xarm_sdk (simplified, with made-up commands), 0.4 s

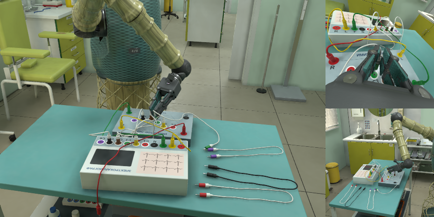R 633 8 114, 61 -63 -47, -72 -69 0, 12. Camera 1601 -224 664, -85 23 -48, 25 97 2
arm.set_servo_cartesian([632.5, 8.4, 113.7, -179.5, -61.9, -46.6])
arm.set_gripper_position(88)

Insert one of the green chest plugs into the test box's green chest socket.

arm.set_servo_cartesian([629.7, 8.0, 99.7, -179.6, -62.0, -46.5])
arm.set_gripper_position(1)
